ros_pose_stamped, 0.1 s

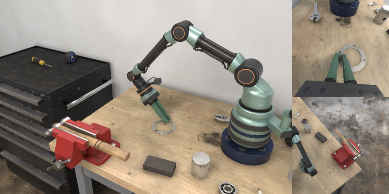R 227 -237 15, -48 50 -72, 72 69 0, 12. Camera 517 614 618, -20 -85 -48, -97 23 -1
pose: {position: {x: 0.2273, y: -0.2373, z: 0.0145}, orientation: {x: -0.365, y: -0.851, z: -0.148, w: 0.347}}
gripper: {position: 0.0124}

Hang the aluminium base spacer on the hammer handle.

pose: {position: {x: 0.2275, y: -0.2364, z: 0.0156}, orientation: {x: -0.365, y: -0.852, z: -0.147, w: 0.346}}
gripper: {position: 0.0000}
